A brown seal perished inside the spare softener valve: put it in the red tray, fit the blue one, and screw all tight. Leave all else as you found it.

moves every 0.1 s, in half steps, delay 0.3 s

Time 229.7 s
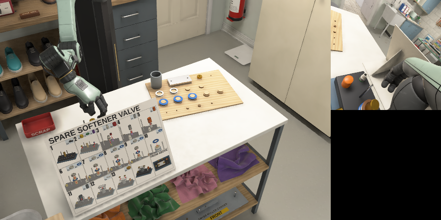C541 R427718494500600500590500455053t519520648i531592650m508592650r487549580e387702578

R500546500
R500550500
R499550502
R499548502
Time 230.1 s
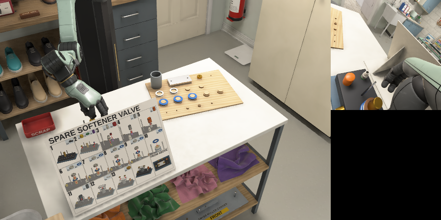C541 R427724494500600500590500455053t519520648i531592650m508592650r487549580e387703579

R500542500
R500532500t500502500i500498500m500498500
R500518500t500506500i500494500m500495500
R500506500t500509500i500491500m500491500
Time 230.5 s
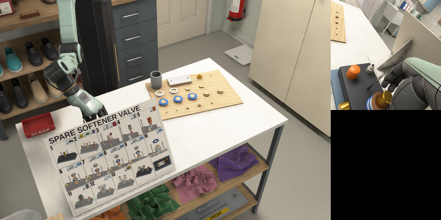C541 R427735494500600500590500455053t519520648i531592650m508592650r487549580e387706583

Rt500511500i500490500m500489500
Rt500502500i500499500m500499500
Rt501510498i499496499m500497499r500500497
Rt502520495i498493498m500493497r500500496
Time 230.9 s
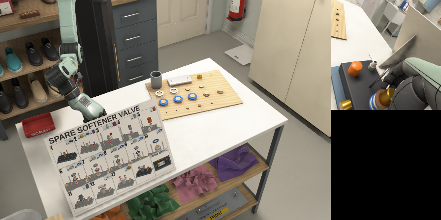C541 R427739494500600500590500455040t519526648i531585650m508586650r487549580e387707584

R500494500t502524493i498489497m499489496
R500474500t502522494r500500497
R500454500t501523494i499487497m499487496r500500497
R501442498r500500497
